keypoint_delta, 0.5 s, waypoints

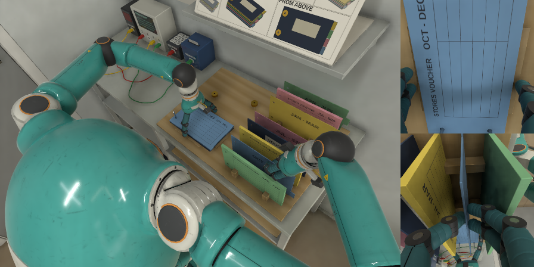R 101 655 338, -35 87 35, -71 0 -71, 0, tips 0 -9 146, 12 8 147, -12 7 147. L -128 752 595, 2 100 2, -73 3 -69, 126, tips 0 73 146, 12 -77 145, -12 -76 145. Base. Camera 786, -13 81 58, 99 16 0

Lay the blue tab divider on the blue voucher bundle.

R500500500504500503497500497t500532480i500474485m500477487 L496429472523516523530479510t500519488i500486491m500485490 B500500500
